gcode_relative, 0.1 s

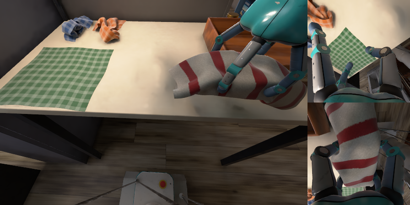R 335 -149 132, 0 0 -100, -67 74 0, 94, tips 0 -54 123, 54 0 123, 0 53 123, -55 0 123. L 536 178 220, 0 -1 -100, 1 -100 1, 45, tips 0 29 123, 92 0 112, 0 -29 123, -96 0 109. Base. Head 3 54. Camera 149 4 288, 58 3 -81, 5 -100 0

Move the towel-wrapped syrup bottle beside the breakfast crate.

T1 G91 G1 X-4.1 Y-11.4 Z0.5 A0.1 B0.0 C0.4 S79.2
T2 G91 G1 X0.0 Y0.0 Z0.0 A0.0 B0.0 C0.0 S44.7
